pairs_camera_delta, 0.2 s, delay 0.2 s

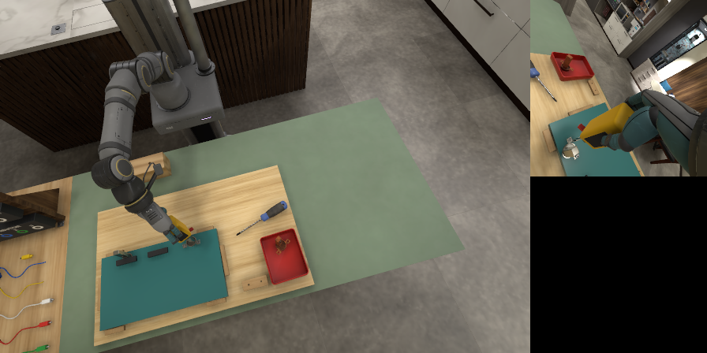R -245 138 705, 6 43 90, 60 70 -37, 36, tips 12 14 105, 17 62 105, 3 63 105. Base. Camera 1774, -8 -42 -90

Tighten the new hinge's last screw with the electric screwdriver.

position x=-26 y=+3 z=-10 rotation rx=+2.1 ry=+11.1 rz=+24.0 grip=-15 thumb thumb_x=+2 thumb_y=+34 thumb_z=-11 index index_x=+0 index_y=-21 index_z=-7 middle middle_x=+0 middle_y=-11 middle_z=-3 | base forward=+0 left=+0 turn_left=+0.0
